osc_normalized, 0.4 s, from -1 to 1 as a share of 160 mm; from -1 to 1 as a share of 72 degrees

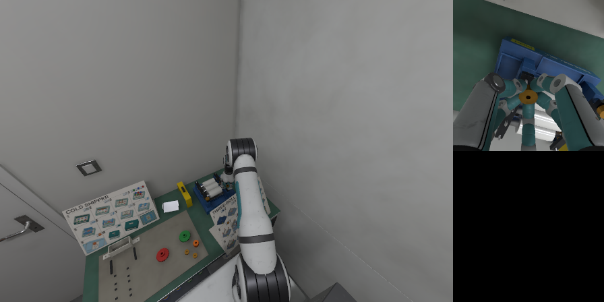R 616 -271 170, 6 1 -100, 52 85 4, 19, tips 0 -18 145, 17 -6 146, 10 14 146, -10 14 146, -17 -6 146. Base. Camera 17 136 1033, 67 -44 -60, -55 -83 0

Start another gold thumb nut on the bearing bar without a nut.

[0.005, -0.022, -0.009, -0.002, 0.002, 0.010, 0.95, 0.000, 0.000, 0.000, 0.000, 0.000, 0.000, 0.000, 0.000, 0.000, 0.000, 0.000, 0.000, 0.000, 0.000, 0.000, 0.000, 0.000, 0.000]
